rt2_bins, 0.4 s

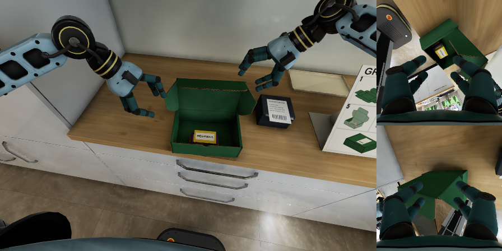R 582 -108 231, -2 57 -82, -9 -82 -57, 60, tips 18 -38 131, 19 38 131, -19 38 131, -19 -38 131. L 438 168 216, 13 -50 -85, 88 -33 33, 48, tips 18 33 131, 19 -32 131, -19 -32 131, -19 32 131. Base. Head 10 54. Camera 126 13 563, 58 10 -81, 17 -99 0

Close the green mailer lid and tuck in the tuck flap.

0 129 128 128 128 128 128 116 128 128 128 128 128 128 128 128 128 128 128 128 169 146 137 128 94 56 115 128 132 128 128 123 128 128 124 128 128 132 128 128 128 128 128 128
